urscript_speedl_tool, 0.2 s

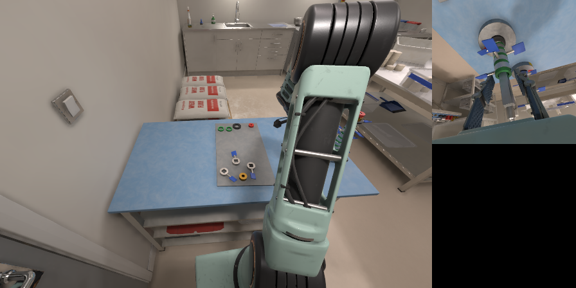R 411 498 509, 57 82 2, -3 0 100, 53. Base. Camera 680, 0 71 71, 100 0 0

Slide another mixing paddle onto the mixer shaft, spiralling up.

speedl(in_tool([0.022, 0.000, -0.076, 0.00, 0.00, 0.00]), a=5)
rq_move(157)
set_base([0.000, 0.000, 0.00])
